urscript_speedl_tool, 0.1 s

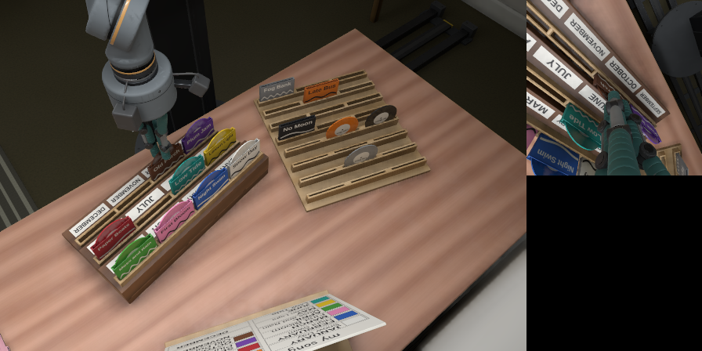R -181 674 489, 0 100 0, -75 0 67, 6. Base. Camera 764, 0 84 54, 100 0 0

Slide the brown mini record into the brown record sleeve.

speedl(in_tool([0.000, 0.000, 0.000, 0.00, 0.00, 0.00]), a=5)
rq_move(203)
set_base([0.000, 0.000, 0.00])
